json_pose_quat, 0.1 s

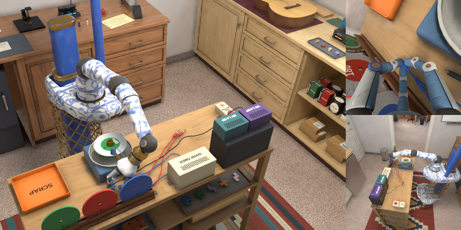R 619 -263 60, -23 -62 -75, 7 76 -64, 7, tips 0 -11 144, 10 5 145, -10 5 145. Base. Camera 1575 -841 1385, -55 53 -64, 66 75 5
{"arm": {"position": [0.619, -0.263, 0.060], "rotation": [0.095, -0.073, -0.934, 0.337], "gripper": 0.007, "thumb": [0.000, -0.011, 0.144], "index": [0.010, 0.005, 0.145], "middle": [-0.010, 0.005, 0.145]}, "base": [0.000, 0.000, 0.000]}

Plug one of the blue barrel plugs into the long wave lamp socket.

{"arm": {"gripper": 0.012, "thumb": [0.000, 0.004, 0.135], "index": [-0.018, -0.007, 0.125], "middle": [0.018, -0.007, 0.124]}}
